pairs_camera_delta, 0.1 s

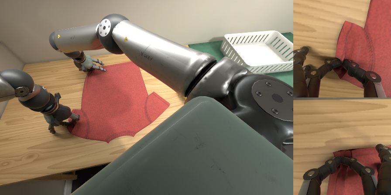R -351 -175 788, -8 18 98, 97 -23 12, 0, tips 0 -10 143, 23 78 145, 0 3 143, -23 84 142. L -360 122 601, -1 54 84, 97 -21 14, 0, tips 0 9 142, 23 -77 145, 0 -8 143, -23 -78 145. Base. Head -38 57. Camera 593, 0 -54 -84

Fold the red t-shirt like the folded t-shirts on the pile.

R: position x=+1 y=-4 z=-3 rotation rx=+0.1 ry=-1.1 rz=+0.7 thumb thumb_x=+0 thumb_y=+25 thumb_z=-14 index index_x=+0 index_y=+0 index_z=+0 middle middle_x=+0 middle_y=-32 middle_z=-23 ring ring_x=+0 ring_y=-5 ring_z=+3 | L: position x=+2 y=-7 z=-9 thumb thumb_x=+0 thumb_y=-22 thumb_z=-13 index index_x=+0 index_y=+0 index_z=+0 middle middle_x=+0 middle_y=+34 middle_z=-23 ring ring_x=+0 ring_y=-1 ring_z=-1 | base forward=+0 left=+0 turn_left=+0.0
